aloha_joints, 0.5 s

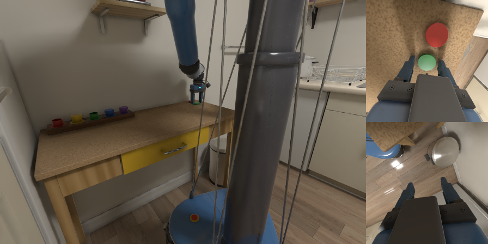R joints 22 -7 117 2 -104 -111, 382 -330 820, 10 0 -99, 99 -1 10, 70. L joints -31 31 58 -4 -86 48, 557 -56 780, 8 2 -100, 30 -95 0, 61. Torso joints 672. Base. Camera -542 400 1078, 89 -29 -36, -31 -95 -2
[-0.542, 0.543, 1.010, -0.061, -1.497, 0.846, 0.65, 0.389, -0.129, 2.039, 0.041, -1.817, -1.941, 0.74, 0.672, 0.000, 0.000, 0.000]

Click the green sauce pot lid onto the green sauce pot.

[-0.540, 0.554, 0.975, -0.057, -1.481, 0.845, 0.59, 0.389, -0.129, 2.038, 0.041, -1.817, -1.941, 0.74, 0.672, 0.000, 0.000, 0.000]
